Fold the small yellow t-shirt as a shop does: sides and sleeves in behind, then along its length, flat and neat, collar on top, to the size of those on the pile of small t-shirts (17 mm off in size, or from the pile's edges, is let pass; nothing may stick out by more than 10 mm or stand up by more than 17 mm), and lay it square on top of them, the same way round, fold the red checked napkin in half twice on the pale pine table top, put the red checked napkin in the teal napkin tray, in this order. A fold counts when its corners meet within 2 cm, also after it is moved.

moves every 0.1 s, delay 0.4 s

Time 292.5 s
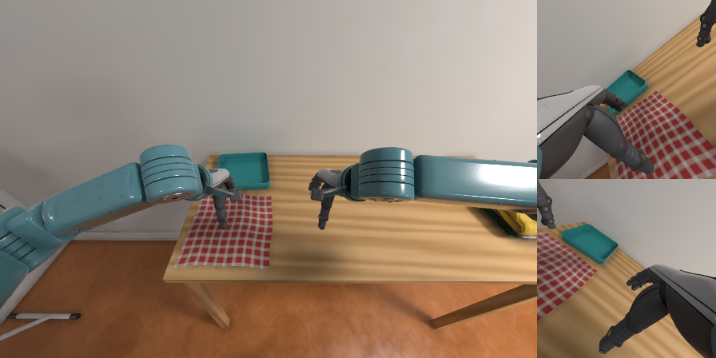C543 R531592330486599500501500600096t515488623i521606624m504607625e613544287 L475592330511599500499500400096t515512623i521394624m505394625e404566289 E500543

B498531501
B498527501
B498522500
B499517500
B499512500
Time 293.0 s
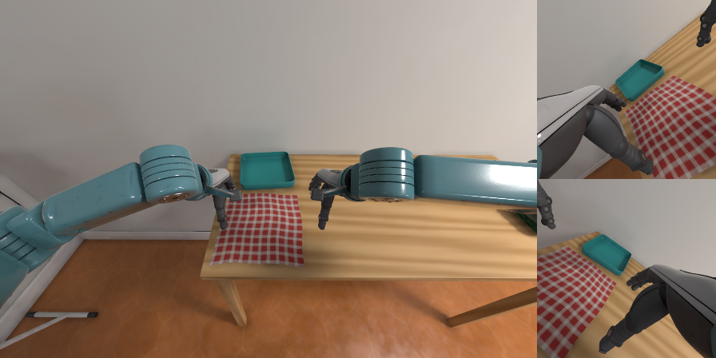C543 R531592330486599500501500600096t515488623i521606624m504607625e610544287 L475592330511599500499500400096t515512623i521394624m505394625e401566289 E500543

B499507500
hold
hold
hold
hold
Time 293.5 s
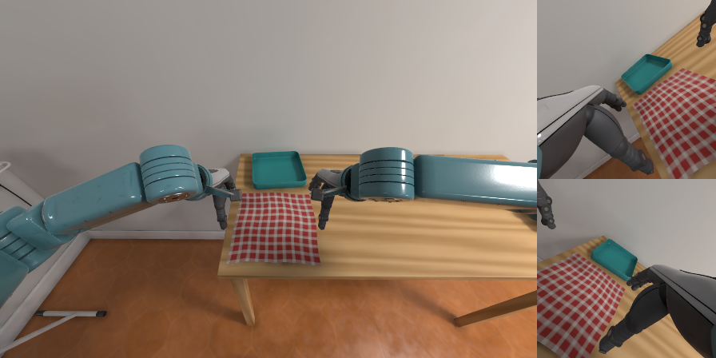C543 R531592330486599500501500600096t515488623i521606624m504607625e610544287 L475592330511599500499500400096t515512623i521394624m505394625e401566289 E500543

hold
hold
hold
hold
R499511501500500498500t500504501i500491501m500495500 L502512501500500501500t500491502i500504501m500505500
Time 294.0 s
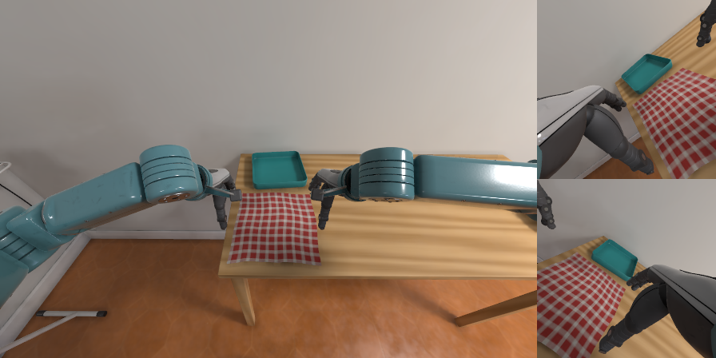C543 R531592330486599500501500600096t515488623i521606624m504607625e610544287 L475591330511599500499500400096t515512623i521394624m505394625e401566289 E500543

R499523502500500497500t500505501 L504523503500500502500m500506500
R498529503500500496500t500504501m500495500 L505529503500500503500i500505501m500506500
R498529503500500496500t500506500m500495500 L505529503500500503500i500505500m499506500
R499529503500500496500t499504501i500498501m500499501 L505529503501500503500t500492501i500505501m500502500
R499528502501500496500t500512502i500493502m500496501e492511504 L505529503501500503500t500499500i500501500m500502500
R498528503501500496500t500502500i500499500m500499500 L505528503500500503500t500496500i500503500m500503500
R498528503500500496500t500509501i500495501m500496500 L504528503500500503500t500503499i500500499m500501500
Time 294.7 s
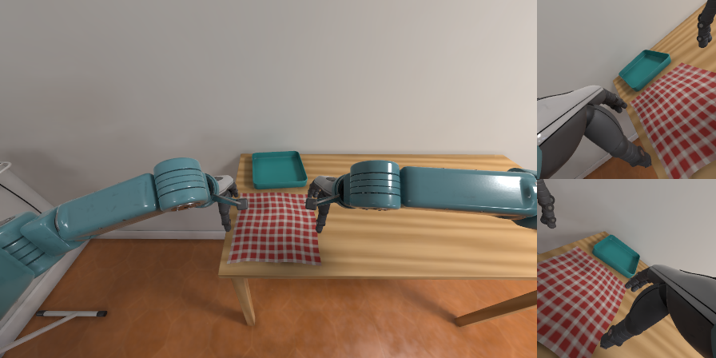C543 R531601330490600500500500600091t516493624i521597625m504601625e607549289 L476601331508600500499500400089t515504625i521400625m505400625e403571288 E500543

R499528503500501496500t500514500i500492500m500494499 L505528504501500503500e508508499
R499526502500501497500t500496499i500504499m500499500 L505527503500500503500
R499517501500500498500 L503517502
hold
hold
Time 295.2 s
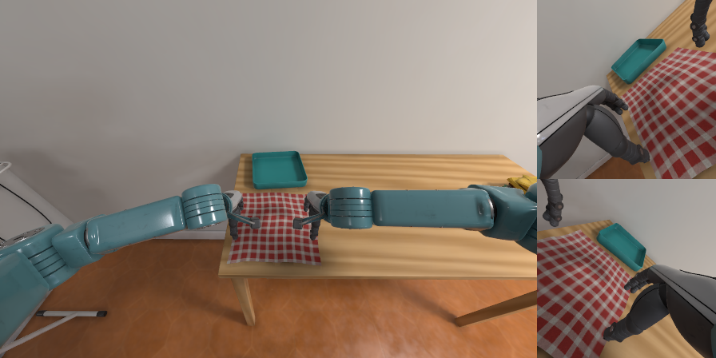C543 R530616332498600500501500600077t515503626i521592626m504597626e602556291 L479616332502600501499501400082t515501625i521404625m504404625e407577287 E500543

hold
Rt500499500
R500503501 L500503500
R501508501 L500507500501501500500
R501512500 L500511500
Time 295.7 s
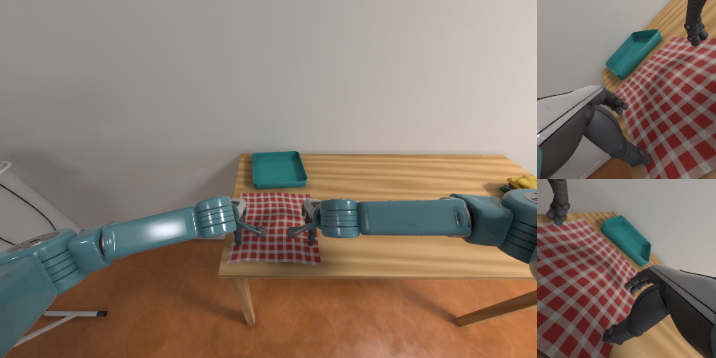C543 R530622332500600501501499600084t515498624i521597625m504596626e600558291 L479622333500600500499500400085t515503624i521403625m504403625e408578287 E500543

R501513500501500501500 L500512500
R500510500 L501510500
hold
hold
L499500500
hold
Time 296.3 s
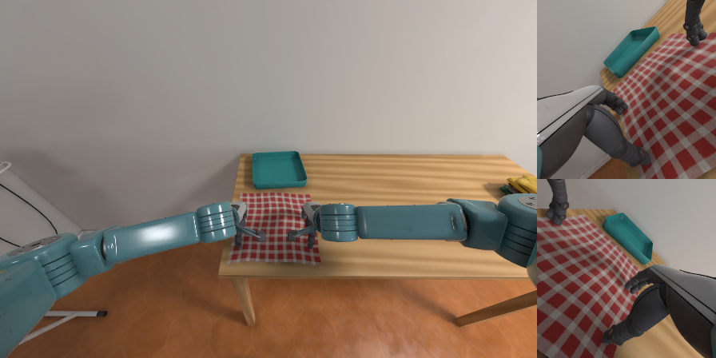C543 R530626333500600501501499600085t515497624i521597625m504596626e600561290 L480626333500600501498501400085t515503624i521403625m504403625e409580286 E500543

hold
R500501500 L500501500
L500502500
R500502500 L500502500
R500502500 L500502500
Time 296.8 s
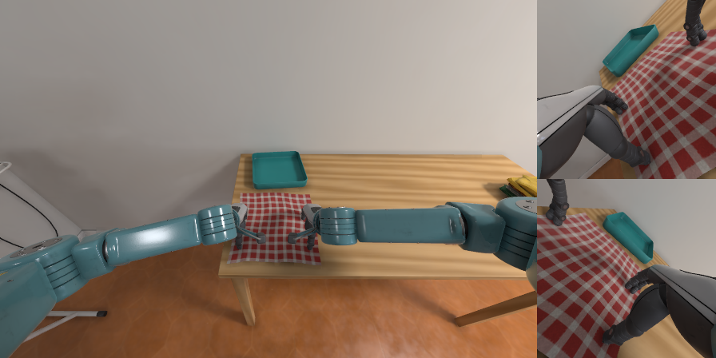C543 R530627333499600501501499600085t515497624i521597625m504596626e600562290 L479627333500600501498501400085t515503624i521403625m504403625e408581285 E500543

R500503500 L500502500
R500503500 L500502500
hold
hold
Rm500501500 L500503500t500501501m500500501
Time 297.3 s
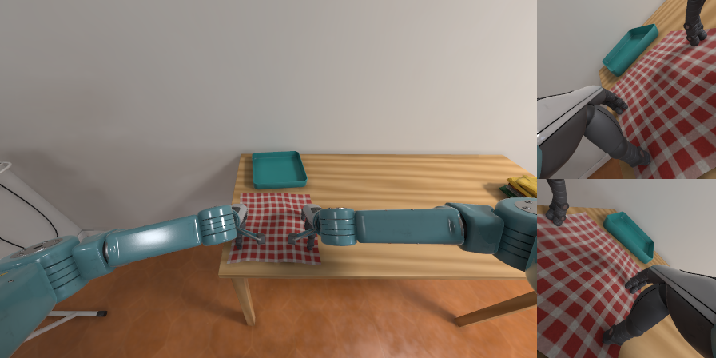C543 R530628333499600502501498600085t515497624i521597625m504596625e600562290 L479628333500600501498501400085t515503624i521403625m504403625e408581285 E500543

hold
R500502498 L501502497
R501502495 L501502494
R501502494 L501503493t500502500i500503501
R501502493m499500500 L500503493t500497500i500506501m500502500
R501502493 L500502493t501491501i500509501m500504500
R501502493 L500502493t501485501i500511501m500506500
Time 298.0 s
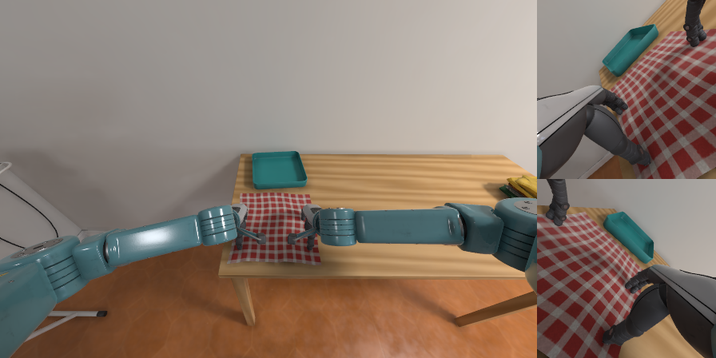C543 R530628332499600502501498600085t515497625i521597625m504597625e600562290 L480627332500600501498501400085t515503625i521403625m504403626e409581285 E500543

R501503494 L500503493t501486501i500509501m500506500
R501503494 L500503494t501492500i500504500
R501503493t500499499 L500503494t501498499i500499499
R500503493m501500499 L500503494t501502499i500497499m500500499
R501503493t500498500m501499500 L500502493t501503499i500499499m500501499
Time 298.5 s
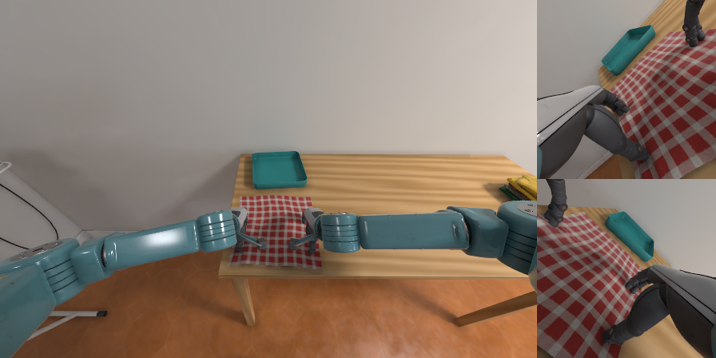C543 R531628329499600502501498600085t515497625i521597625m503597625e601563289 L480627329500600501498501400067t514494626i521415627m504409626e408582284 E500543

R501502493 L500502493i500501500m500502500
R501502493 L501502493
R501503494 L501502493t501509499i500491500m500495500
R501503494 L501502493t501514499i500488500m500491500
R501503493 L500502494t501515499
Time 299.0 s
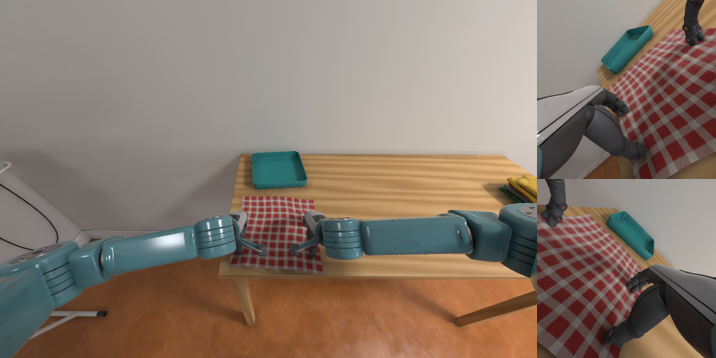C543 R531628326499600501501499600085t515497624i521597625m504597625e602563288 L480627326500600501498501400064t514492625i521415626m504411625e408583283 E500543

R501503493 L500502494t501512499m500494500
R501503493 L501502493m500496500
R501503493 L501502493
R501503493 L501502493t500500499
R501503493 L501502493t500498500
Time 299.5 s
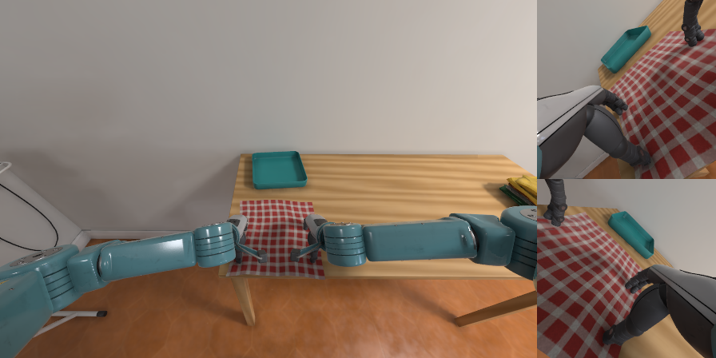C543 R531628323499600501501499600085t515497625i521597625m504597625e603564288 L480627323500600501498501400087t515506624i521404626m504404625e408584282 E500543

R501503493 L501502493t500498500
Rt501498499 Lt500497500m500502500
Lt500497500
Lm500503501
Lt500497501m500503501
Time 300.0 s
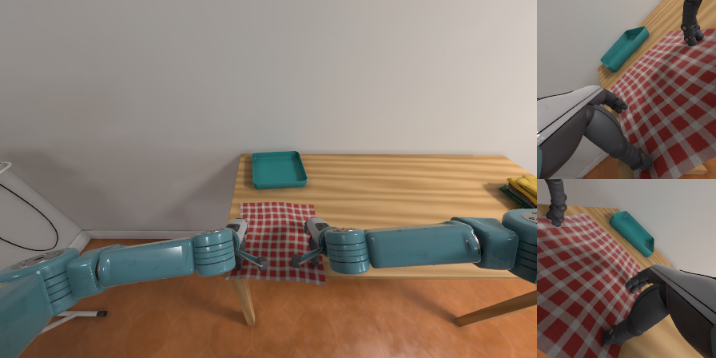C543 R531628320499600501501499600085t515497625i521597625m504597625e603565287 L481628320500600502498502400091t515507624i521404626m504400625e408585282 E500543

Rt500499500 Lt500497501m500504501
R500502498 L500502498
L500502497
R500503498 L500502496t500497501m500503500
R500503497t500500501m499500500 L500502495
R500502497 L500503494
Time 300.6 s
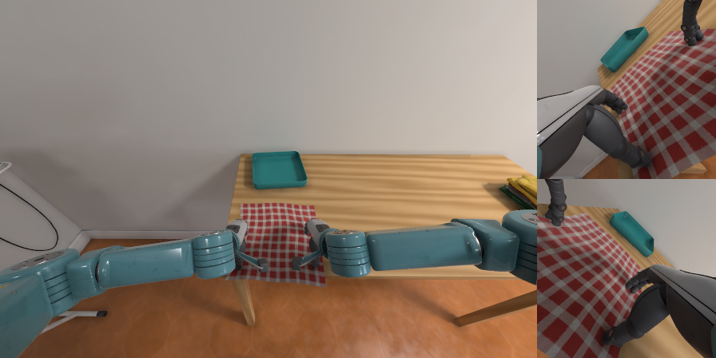C543 R531628320499600502501498600086t515496624i521597625m504597625e603565287 L481628319500600502498502400086t515504624i521404626m504402625e408585281 E500543

L499503494t500501500
R501503498 L499503495
R501503497t500499499 L500502495t500502499
Rm501500500 L500502495t500502499
R500502499 Lt500502499m499500500
